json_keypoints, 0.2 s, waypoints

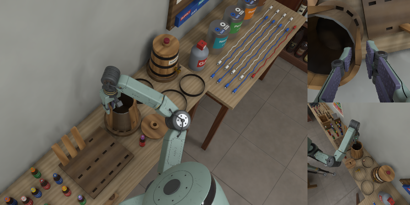R 706 87 194, -1 9 -100, -30 95 9, 27. Base. Camera -23 193 1496, 46 -21 -86, -33 -94 6
{"arm": {"points": [707.1, 76.4, 313.7, 712.8, 64.5, 192.2, 698.6, 108.8, 196.1]}, "base": [0.0, 0.0, 0.000]}

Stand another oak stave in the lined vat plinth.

{"arm": {"points": [706.7, 77.7, 334.7, 712.1, 65.7, 213.2, 698.7, 110.3, 217.1]}, "base": [0.1, -0.2, 0.000]}
